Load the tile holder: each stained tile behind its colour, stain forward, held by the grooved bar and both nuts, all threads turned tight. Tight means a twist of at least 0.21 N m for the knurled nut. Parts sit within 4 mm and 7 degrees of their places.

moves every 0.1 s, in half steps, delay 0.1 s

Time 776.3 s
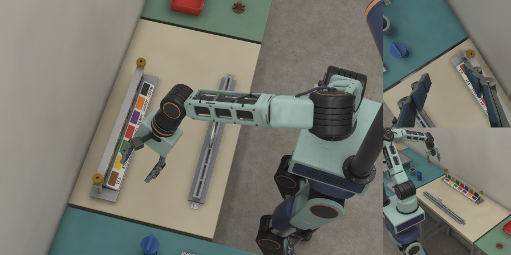C559 R474873443463592489419474553070e580781428

hold
hold
hold
hold
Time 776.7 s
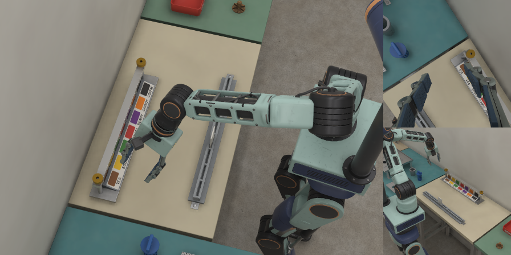C559 R474873443463592489419474553069e580781428

hold
hold
hold
hold
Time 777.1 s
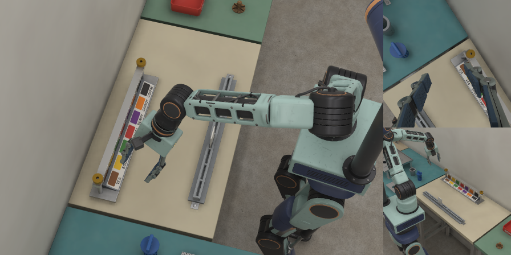C559 R474873443463592489419474553069e580781428

done
